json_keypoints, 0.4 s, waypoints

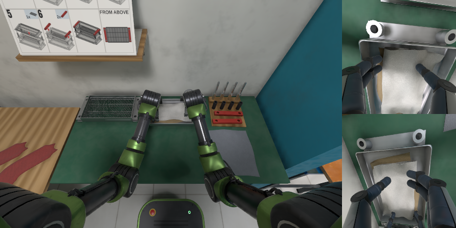R 629 -94 867, 14 0 -99, -99 1 -14, 33, tips 0 -26 146, 12 24 147, -12 24 147. L 631 88 830, 4 0 -100, 100 0 4, 72, tips 0 45 146, 12 -44 147, -12 -44 147. Base. Head 0 55. Camera 106 0 1573, 57 0 -82, 0 -100 0
{"right": {"points": [612.4, -94.5, 986.2, 655.2, -94.7, 871.0, 602.5, -94.3, 863.7], "thumb": [0.0, -25.9, 145.6], "index": [11.5, 24.3, 146.9], "middle": [-11.5, 24.3, 146.8]}, "left": {"points": [626.5, 87.8, 950.1, 677.1, 87.8, 832.0, 585.0, 88.0, 828.5], "thumb": [0.0, 45.2, 145.6], "index": [11.5, -43.8, 146.7], "middle": [-11.5, -44.2, 146.9]}, "base": [0.0, 0.0, 0.000], "head": [-0.001, 0.959]}

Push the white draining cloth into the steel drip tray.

{"right": {"points": [611.8, -94.5, 987.0, 655.2, -94.7, 871.9, 601.4, -94.3, 864.4], "thumb": [0.0, -26.0, 145.5], "index": [11.5, 24.2, 147.0], "middle": [-11.5, 25.2, 147.1]}, "left": {"points": [624.7, 87.9, 942.1, 676.9, 87.4, 824.6, 585.2, 88.3, 819.8], "thumb": [0.0, 45.5, 145.6], "index": [11.5, -44.3, 146.7], "middle": [-11.5, -44.9, 146.9]}, "base": [0.0, -0.2, 0.000]}
